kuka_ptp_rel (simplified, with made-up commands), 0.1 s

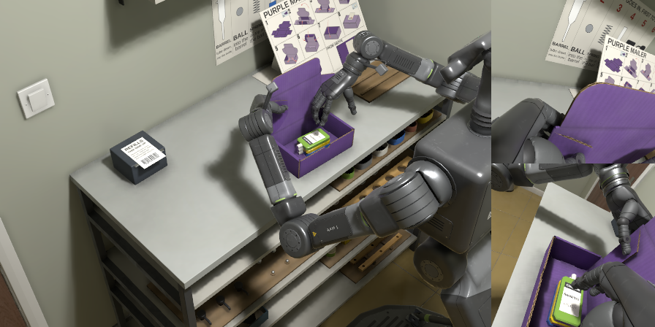R joints 59 31 -44 98 82 -85 -17, 457 -74 1011, -11 5 -99, 31 95 1, 96, tips 15 -11 123, 20 98 127, 4 105 125, -12 103 122, -28 103 102. L joints 40 14 -13 94 60 -72 43, 559 47 1056, -9 -86 -50, -100 8 4, 4, tips 16 -40 122, 21 -58 124, 5 -59 124, -13 -59 121, -27 -59 109. Torso joints 326. Base. Camera -442 1069 2177, 55 -48 -68, -68 -73 -3

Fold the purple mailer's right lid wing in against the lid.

R: PTP_REL {A1 -1.13, A2 2.17, A3 1.48, A4 1.28, A5 0.77, A6 0.26, A7 2.79}
R: GRIP(88.8)
R: SET_thumb({thumb_x 0.0, thumb_y 2.4, thumb_z 0.1})
R: SET_middle({middle_x 0.0, middle_y -1.6, middle_z -0.3})
R: SET_little({little_x 0.0, little_y -1.6, little_z 0.7})
L: GRIP(0.0)
L: SET_thumb({thumb_x -1.7, thumb_y 0.0, thumb_z 0.0})
L: SET_little({little_x 0.5, little_y -1.1, little_z 0.3})
